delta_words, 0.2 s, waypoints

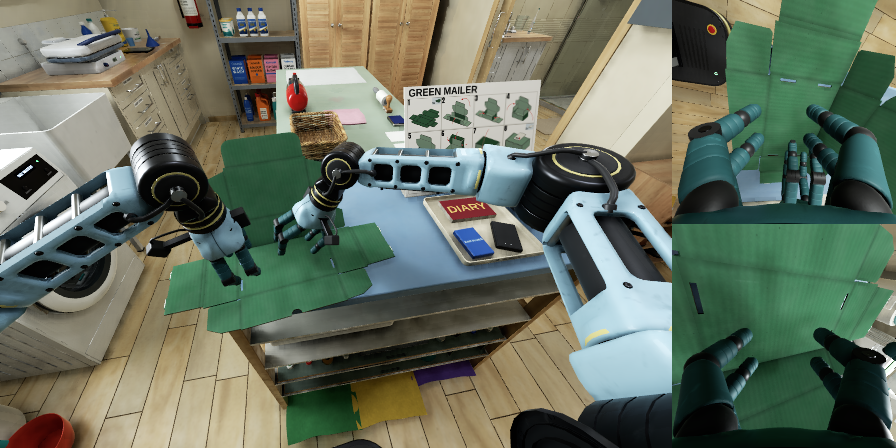R -88 423 376, -47 88 -2, -80 -43 -41, 63, tips 19 -41 131, 19 39 131, -19 39 131, -19 -39 131. L -175 373 287, 6 98 19, -45 -14 88, 46, tips 18 31 131, 19 -31 131, -19 -31 131, -19 31 131. Base. Camera 1354, 0 70 72, 100 0 0

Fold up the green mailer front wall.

R right 7 up 1 away 14 tipnear 9 cw 4 tipleft 2 open 6t500498500i500504500m500504500r500496500 L right 29 down 22 near 24 tipaway 4 cw 8 tipleft 10t500501500i500500500m500500500r500501500 B500500500
